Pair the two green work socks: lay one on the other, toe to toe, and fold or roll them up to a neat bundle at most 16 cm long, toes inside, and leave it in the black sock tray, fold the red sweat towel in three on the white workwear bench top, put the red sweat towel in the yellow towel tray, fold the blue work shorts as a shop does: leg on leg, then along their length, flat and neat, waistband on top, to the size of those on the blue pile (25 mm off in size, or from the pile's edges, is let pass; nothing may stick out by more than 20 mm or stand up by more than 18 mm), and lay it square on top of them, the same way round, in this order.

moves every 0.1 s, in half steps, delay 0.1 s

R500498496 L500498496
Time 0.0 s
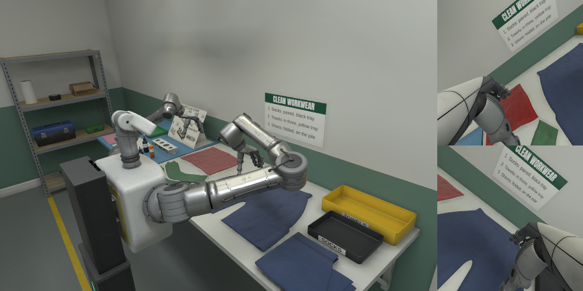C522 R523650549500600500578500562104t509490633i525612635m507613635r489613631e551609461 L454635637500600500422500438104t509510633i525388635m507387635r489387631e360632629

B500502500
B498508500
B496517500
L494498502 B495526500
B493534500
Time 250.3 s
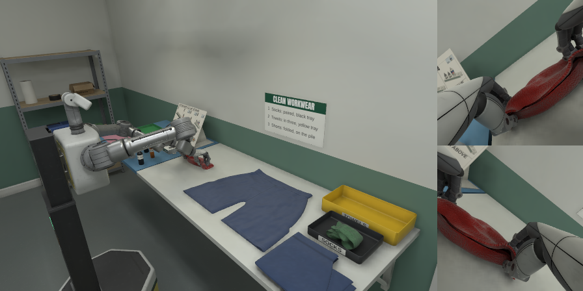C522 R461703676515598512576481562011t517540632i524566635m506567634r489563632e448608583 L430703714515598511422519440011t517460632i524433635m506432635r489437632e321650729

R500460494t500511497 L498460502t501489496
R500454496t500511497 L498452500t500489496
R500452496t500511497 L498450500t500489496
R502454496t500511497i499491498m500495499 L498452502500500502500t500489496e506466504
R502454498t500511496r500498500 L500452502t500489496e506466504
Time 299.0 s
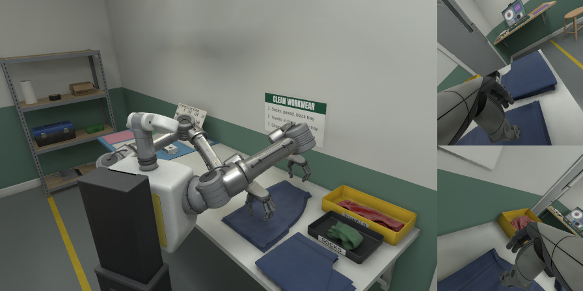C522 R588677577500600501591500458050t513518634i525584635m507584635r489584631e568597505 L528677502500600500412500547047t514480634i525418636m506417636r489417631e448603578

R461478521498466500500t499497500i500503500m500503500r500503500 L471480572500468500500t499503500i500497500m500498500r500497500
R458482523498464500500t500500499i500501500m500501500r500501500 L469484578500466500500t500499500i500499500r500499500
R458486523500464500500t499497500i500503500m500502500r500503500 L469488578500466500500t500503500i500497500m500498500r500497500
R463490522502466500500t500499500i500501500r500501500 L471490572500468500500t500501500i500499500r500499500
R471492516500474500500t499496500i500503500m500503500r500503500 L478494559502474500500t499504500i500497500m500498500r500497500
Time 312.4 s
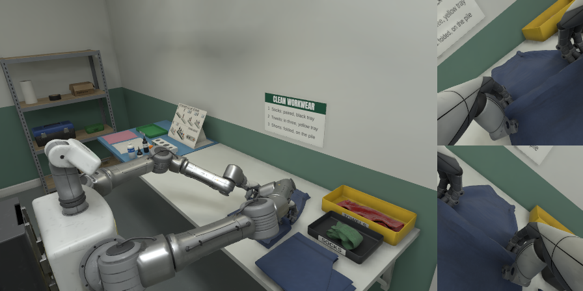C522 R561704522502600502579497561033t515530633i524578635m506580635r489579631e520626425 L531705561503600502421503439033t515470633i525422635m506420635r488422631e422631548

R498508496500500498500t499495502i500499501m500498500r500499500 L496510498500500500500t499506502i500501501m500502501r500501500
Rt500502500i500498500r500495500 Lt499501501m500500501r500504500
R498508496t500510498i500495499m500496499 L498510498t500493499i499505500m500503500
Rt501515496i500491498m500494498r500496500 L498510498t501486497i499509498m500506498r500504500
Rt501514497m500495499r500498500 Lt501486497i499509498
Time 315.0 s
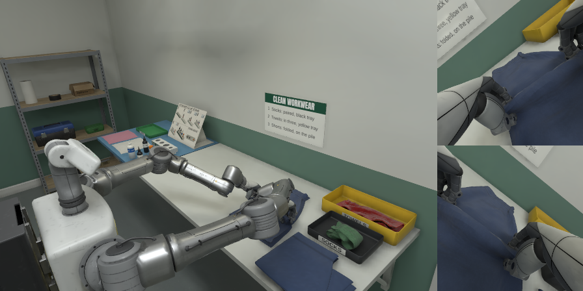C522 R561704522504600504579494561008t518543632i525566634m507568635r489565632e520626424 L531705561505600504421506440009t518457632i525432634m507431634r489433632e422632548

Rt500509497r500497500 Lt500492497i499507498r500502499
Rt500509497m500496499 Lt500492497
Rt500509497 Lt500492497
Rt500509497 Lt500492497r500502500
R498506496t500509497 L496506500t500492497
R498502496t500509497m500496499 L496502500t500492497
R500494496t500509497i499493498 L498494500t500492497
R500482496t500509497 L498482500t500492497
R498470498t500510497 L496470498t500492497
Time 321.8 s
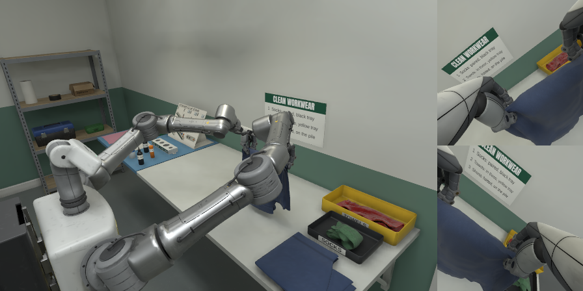C522 R556632517504600502579495561005t517543633i524564635m506565635r489562632e517588414 L526632557503600502421504439005t518456633i524435635m506435635r489438632e413590547

Rt501513495 Lt501488496
Rt501513495 Lt501488496
Rt501513495 Lt501488496
Rt501513495 Lt501488495
Rt501513495 Lt501488495
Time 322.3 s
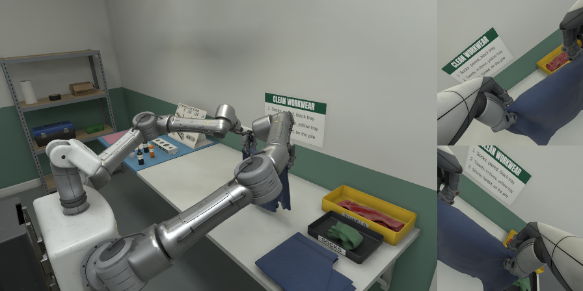C522 R556632517504600502579496561005t517543633i524564635m506565635r489562632e517588414 L526632557503600502421504439005t518456633i524435635m506435635r489438632e413590547

Rt501513495 Lt501488495
Rt501513495 Lt501488496
Rt501513495 Lt501488496
Rt501513495 Lt501488496
Rt501513495 Lt501488495
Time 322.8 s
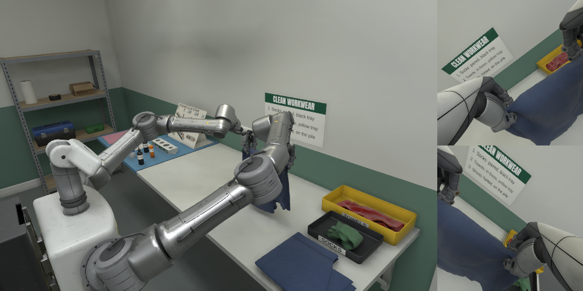C522 R556632517504600502579496561005t517543633i524564635m506565635r489562632e517588414 L526632557503600502421504439005t518456633i524435635m506435635r489438632e413590547

Rt501513495 Lt501488495
Rt501513495 Lt501488495i499510497
Rt501513495 Lt501488496
Rt501513495 Lt501488496
Rt501513495 Lt501488496
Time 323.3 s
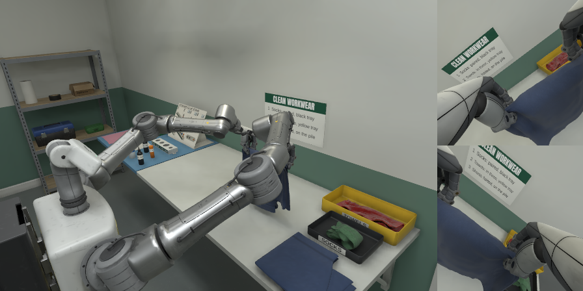C522 R556632517504600502579496561005t517543633i524564635m506565635r489562632e517588414 L526632557503600502421504439005t518456633i524435635m506435635r489438632e413590547

Rt501513495 Lt501488495
Rt501513495 Lt501488495m500504499r500502499
Rt501513495 Lt501488495
Rt501513495 Lt501488496
Rt501513495 Lt501487496
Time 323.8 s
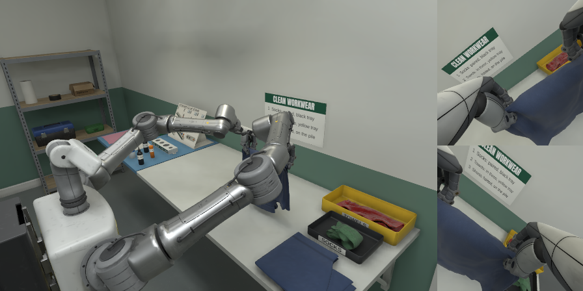C522 R556632517504600502579496561005t517543633i524564635m506565635r489562632e517588414 L526632557503600502421504439005t518456633i524435635m506435635r488438632e413590547

Rt501513495 Lt501487495
Rt501513495 Lt501487495m500504498
Rt501513495 Lt501487495i499511497m500505498
Rt501513495 Lt501487495
Rt501513495 Lt501487495r500502500
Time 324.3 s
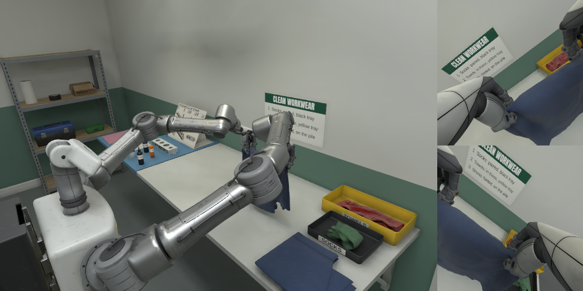C522 R556632517504600502579496561005t517543633i524564635m506565635r489562632e517588414 L526632557503600502421504439005t518456633i524435636m506435635r488438632e413590547

Rt501513495 Lt501487495
Rt501513495 Lt501486495r500503499
Rt501513495 Lt501486495
Rt501513495 Lt501486495
Rt501513495 Lt501486495
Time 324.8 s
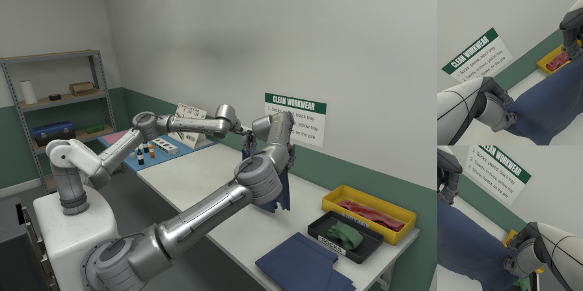C522 R556632517504600502579496561005t517543633i524564635m506565635r489562632e517588414 L526632557503600502421504439005t517456633i524435636m506436635r488439632e413590547

Rt501513495 Lt501486495
Rt501513495 Lt501486494
Rt501513495 Lt501486494
Rt501513495 Lt501486495
Rt501513495 Lt501486495
Rt501513495 Lt501486495 B500499500
Rt501513495 Lt501486495 B500493500
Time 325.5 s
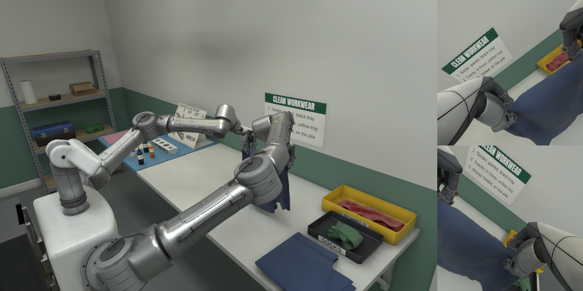C522 R556632517504600502579496561005t517543633i524564635m506565635r489562632e517588414 L526632557503600502421504439005t517456633i524435636m506436635r488439632e414590547

Rt501513495 Lt501486495 B500483500
Rt501513495 L500496494502500500500t501486495 B499471500
R505498488502500500500t501513495 Lt501486494 B499459500
Rt501513495 Lt501486494 B499449500
Rt501513495 Lt501486495 B499441500
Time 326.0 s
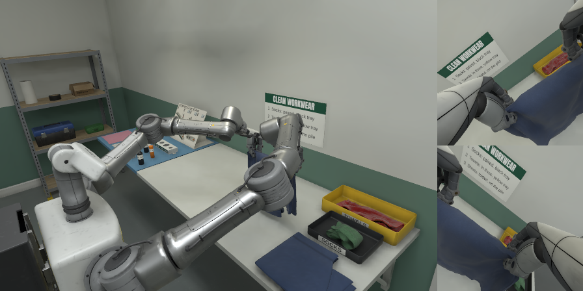C522 R565632504504600503579495561005t517543633i524564635m506565635r489562632e527588400 L535632544504600503421505439005t517456633i524435636m506436635r488439632e423590533

Rt501513495 Lt501486495 B498436500
Rt501513495 Lt501486495 B498432500
Rt501513495 Lt501486495 B499431500
Rt501513495 Lt501486495 B499432500
Rt501513495 Lt501486495 B499434499
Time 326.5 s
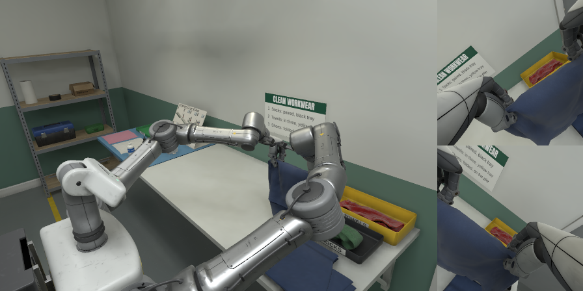C522 R586632476504600503579495561005t517543633i524564635m506565635r489562632e547588373 L556632516503600503421505439005t517456633i524435636m506436635r488439632e443590506

Rt501513495 Lt501486494 B498439499
Rt501513495 Lt501486494 B499447500
Rt501513495 Lt501486495 B499456500
Rt501513495 Lt501486495 B499466500
Rt501513495 Lt501486495 B499478500
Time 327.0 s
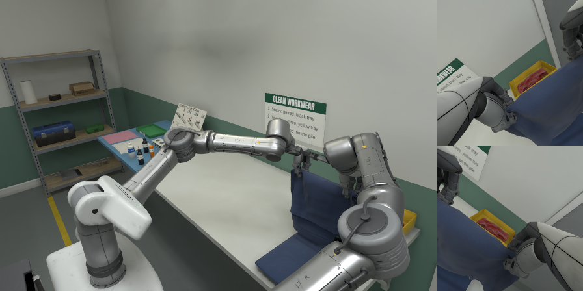C522 R602632455504600503579495561005t517543633i524564635m506565635r489562632e563588352 L572632494503600503421504439005t517456633i524436636m506436635r488439632e459590485

Rt501513495 Lt501486495 B500490500
Rt501513495 Lt501486495
Rt501513495 Lt501486495
Rt501513495 Lt501486495
Rt501513495 Lt501486494
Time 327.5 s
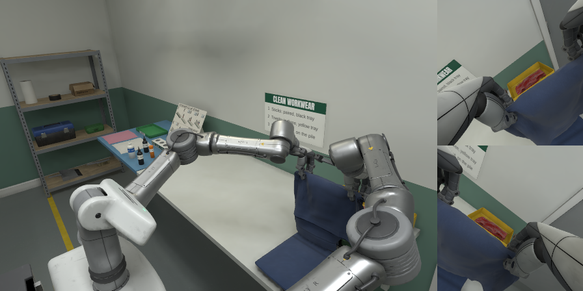C522 R602632454504600503579495561005t517543633i524564635m506565635r489562632e564588350 L572632494504600503421504439005t517456633i524435636m506436635r488439632e460590483

Rt501513495 Lt501486494
Rt501513495 Lt501486495
Rt501513495 Lt501486495
Rt501513495 Lt501486495
Rt501513495 Lt501486495
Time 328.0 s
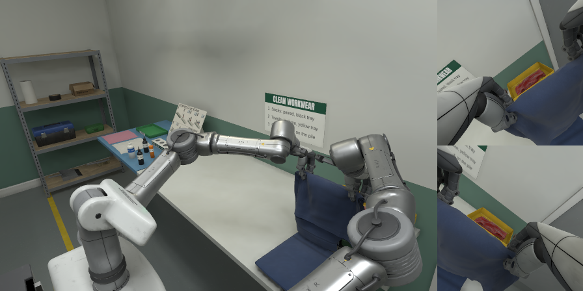C522 R603632454504600503579495561005t517543633i524564635m506565635r489562632e564588350 L573632493503600503421504439005t517456633i524436636m506436635r488439632e460590483

Rt501513495 Lt501486495
Rt501513495 Lt501486495
Rt501513495 Lt501486495
Rt501513495 Lt501486494
Rt501513495 Lt501486494
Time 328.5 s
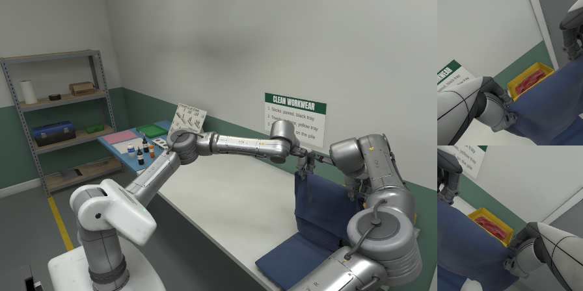C522 R603632454504600503579495561005t517543633i524564635m506565635r489562632e564588350 L573632493503600503421504439005t517456633i524436636m506436635r488439632e460590483

Rt501513495 Lt501486495
Rt501513495 Lt501486495
Rt501513495 Lt501486495
Rt501513495 Lt501486495
Rt501513495 Lt501486495
Rt501513495 Lt501486495
Rt501513495 Lt501486495
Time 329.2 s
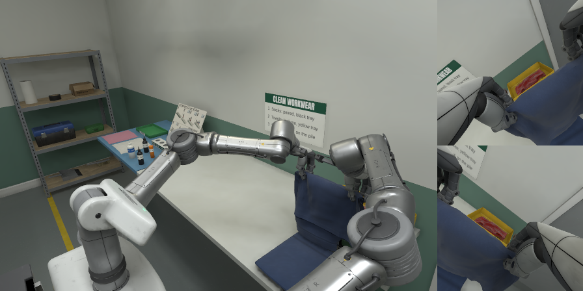C522 R603632454504600503579495561005t517543633i524564635m506565635r489562632e564588350 L573632493503600503421504439005t517456633i524436636m506436635r488439632e460590483

Rt501513495 Lt501486494
R498498498t501513495 L498498498t501486494
R498502496t501513495 L498502496t501486495
R498506496t501513495 L498506496t501486495
R498512494502500498500t501513495 L498512494502500498500t501486495
R499518492t501513495 L499518492t501486495
R497522490502500498500t501513495 L497524492502500496500t501486495
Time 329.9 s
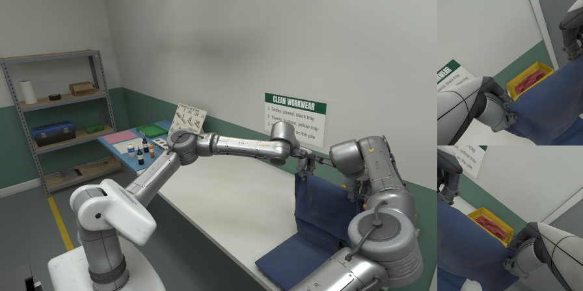C522 R603634453505600503579494561005t517543633i524564635m506565635r489562632e565589349 L573634492504600504421505439005t517456633i524436636m506436635r488439632e460592484

R495524490502500496500t501513495 L495526490502500496500t501486495
R493526490504500496500t501513495 L493526491502500496500t501486495
R491526489502500496500t501513495 L491524491502500496500t501486495
R489524489502500496500t501513495 L489526489504500494500t501486495
R487524489504500494500t501513495 L485526487t501486495
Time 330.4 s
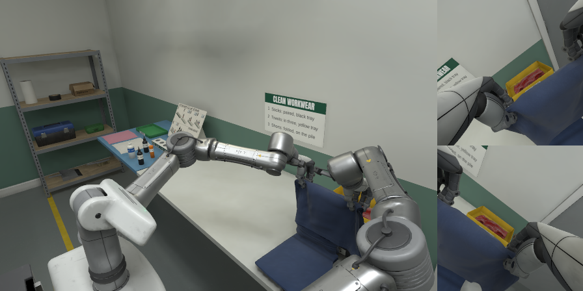C522 R602642451508600506579491561005t517543633i524564635m506565635r489562632e567591345 L572641490507600506421509439005t517456633i524435636m506436635r488439632e458596487

R485524487504500494500t501513495 L485524487502502494500t501486495
R485524487504500496500t501513495 L485524489504500494500t501486495
R487524489504500496500t501513495 L485526491504500494500t501486495e495514508
R489526491504500494500t501513495 L489526491504500496500t501486495
R488524493502500494500t501513495 L491524491502500494500t501486495
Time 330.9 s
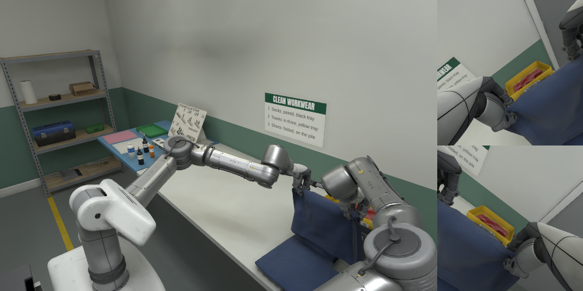C522 R599649449512599510578485560005t517543633i524564635m506565635r489561632e569591341 L569648488512599509422515440005t517456633i524435636m506436635r488439632e454599490

R490520493502500496500t501513495 L492520493502500494500t501486495m500505498
R494512496502500496500t501513495 L492514495t501486495
R496506496t501513495 L496506498t501486495i499511496
Rt501513495 L498502498502500500500t501486495
Rt501513495 Lt501486495
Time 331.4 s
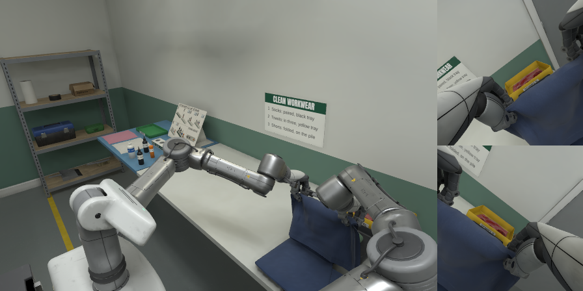C522 R598653448515598511578481560005t518543633i524564635m506565635r489561632e569592340 L568653487515598511422519440004t518456633i525435636m506436635r488439632e453601491

Rt501513495 Lt501486494
Rt501513495 Lt501486494
Rt501513495 Lt501486495
Rt501513495 Lt501486495
Rt501513495 Lt501486495
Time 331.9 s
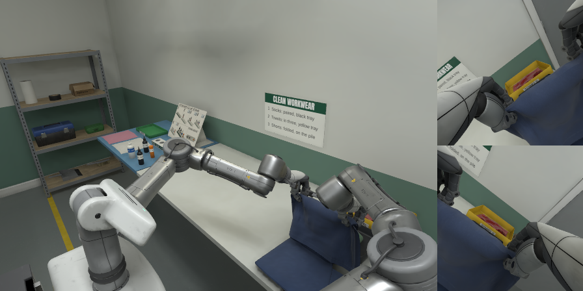C522 R598653448515598511578481560005t518543633i524564635m506565635r489561632e569592340 L568653487515598512422519440005t517456633i525436636m506436635r488439632e453601491

Rt501513495 Lt501486495
Rt501513495 Lt501486495
R498498498t501513495 Lt501486495
R498500498502500498500t501513495 L496500498500500498500t501486495
R498504498t501513495 L496502498502500496500t501486495
R496510498504500494500t501513495 L496510498504500494500t501486495
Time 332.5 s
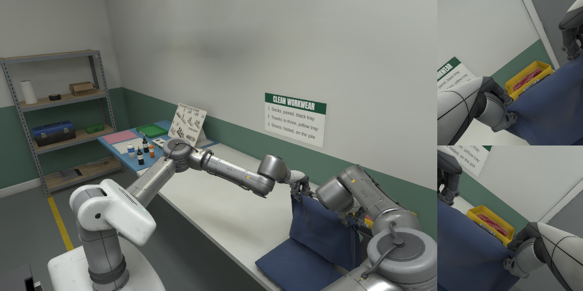C522 R598653448516598512578480560005t518543633i524564635m506565635r489561632e569592340 L568653487516598512422520440005t517456633i525436636m506436635r488439632e453602491

R496516496507500492500t501513495 L496516498507500492500t501486495
R496522496509500491500t501513495 L494522498507500490500t501486495
R494524496509500491500t501513495 L494524496507500488500t501486495
R492524493507500490500t501512495 L492524493507500490500t501486495
R492520493505500490500t501512495 L492522493507500492500t501486495
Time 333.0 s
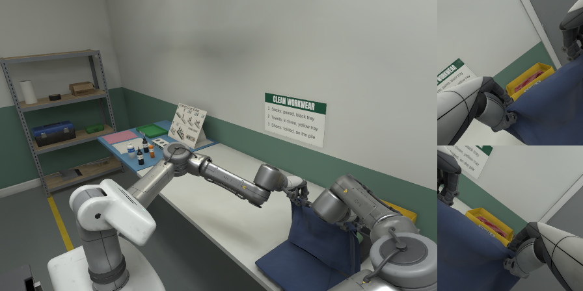C522 R598659448523596518576471558005t518544633i524564635m506565635r489561632e570594339 L567659487524596518424530442004t517456633i525436636m506436635r488439632e451608493

R487518489505500492500t501512495 L489520489504500494500t501486495e498518504
R481518485504500494500t501512496 L483518487504500494500t501486495e494516506
R479514483t501512496 L479514485t501486495e490514507
R479510483502500496500t501512496 L477512482502500496500t501486495e490514507
R479510483502500496500t501512495 L479508483502500496500t501486495e492512505
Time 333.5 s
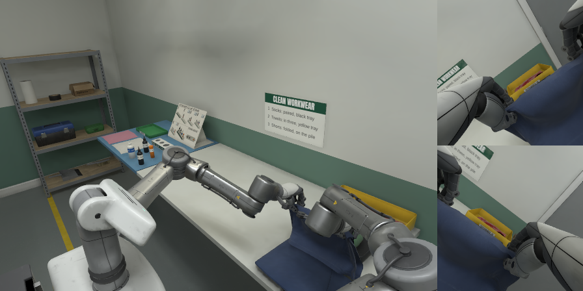C522 R594664445528594521574465557005t518544633i524564635m506565635r489561632e571595337 L564664484528594521426535443004t517456633i525436636m506436635r488439632e449612495

R477508482502500496500t501512495 L479508483502500496500t501486495e494508504
R477506482t501512495 L477508480502500498500t501486495e492510505
R477506480502500498500t501512495 L477506480502500498500t501486495e492510505
R477508480t501512496 L479506483t501486495e498510502
R479510483t501512496 L479508483t501486495e498510502
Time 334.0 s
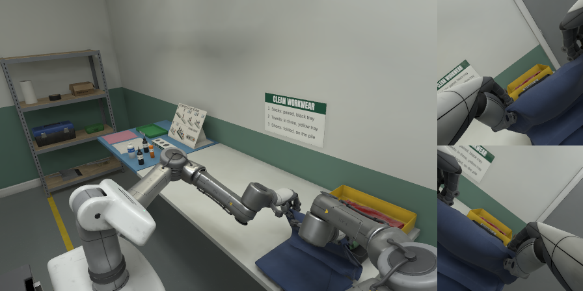C522 R588666441530593523573462556005t518544632i524564635m506565635r489561632e572596334 L558666480530593523427538443004t517456633i525436636m506436635r488439632e446614496

R481510485t501512496 L479510485t501486495e498510502
R481512485t501512495 L479512485t501486495e498512502
R481512485t501512495 L483512487t501486495e500508500
R483510485t501512495 L485510487t501486495
R489508489t501512496 L489508489t501486495
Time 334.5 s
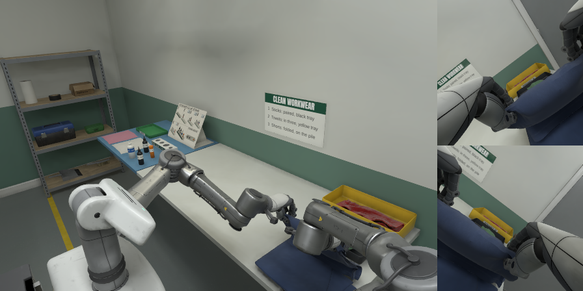C522 R584669437530593523573462556005t518544632i524564635m506565635r489561632e572597333 L554669476530593523427538443004t517456633i525436636m506436635r488439632e445615497

R492504493t501512496 L491506491t501486495
Rt501512496 Lt501486495
Rt501513495 Lt501486495
Rt501513495 Lt501486494
Rt501512495 Lt501486494
Rt501512495 Lt501486495
R496498496t501512495 L496498498t501486495
R492498493t501512495 L492498493t501486495
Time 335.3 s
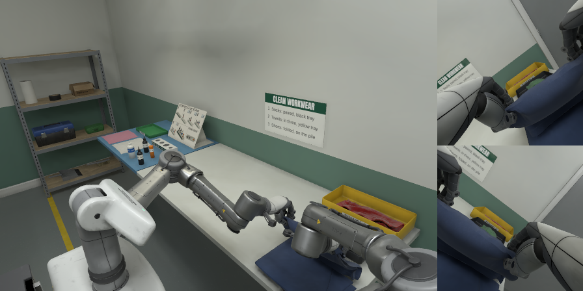C522 R583670436530593523574462556005t518544633i524564635m506565635r489561632e572597333 L553670476530593523427537443004t517456633i525436636m506436635r488439632e445616497

R487498489t501512496 L487498489t501486495
R481496485t501512496 L481498485t501486495
R475498480t501512496 L477498480t501486495
R473498476t501513495e498492498 L473498478t501486495
R471500476t501513495 L471500476t501486495
